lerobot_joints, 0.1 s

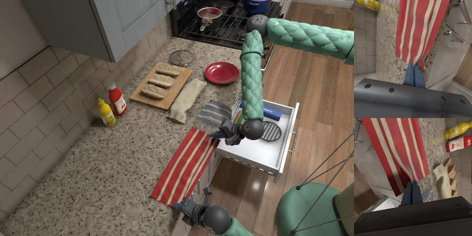R joints 91 35 -115 121 29 -91 35, 749 -125 463, 74 -28 -61, 52 -33 78, 2. L joints 35 38 -34 103 43 -57 -79, 901 212 454, 69 -38 -61, -56 26 -79, 2. Torso joints 719. Base. Camera 805 517 1366, 11 -64 -76, -99 -7 -8
{"right_j1.pos": 90.9, "right_j2.pos": 35.5, "right_j3.pos": -114.8, "right_j4.pos": 121.0, "right_j5.pos": 28.6, "right_j6.pos": -90.8, "right_j7.pos": 35.2, "right_grip.pos": 2, "left_j1.pos": 34.9, "left_j2.pos": 37.7, "left_j3.pos": -34.2, "left_j4.pos": 102.8, "left_j5.pos": 43.3, "left_j6.pos": -57.2, "left_j7.pos": -78.6, "left_grip.pos": 2, "t1.pos": 719.5, "forward.pos": 0.0, "left.pos": 0.0, "turn_left.pos": 0.0}

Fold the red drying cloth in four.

{"right_j1.pos": 90.8, "right_j2.pos": 35.4, "right_j3.pos": -114.8, "right_j4.pos": 121.1, "right_j5.pos": 28.4, "right_j6.pos": -90.9, "right_j7.pos": 35.3, "right_grip.pos": 0, "left_j1.pos": 34.7, "left_j2.pos": 37.9, "left_j3.pos": -34.2, "left_j4.pos": 102.9, "left_j5.pos": 43.3, "left_j6.pos": -57.0, "left_j7.pos": -78.6, "left_grip.pos": 0, "t1.pos": 719.5, "forward.pos": 0.0, "left.pos": -0.1, "turn_left.pos": 0.0}
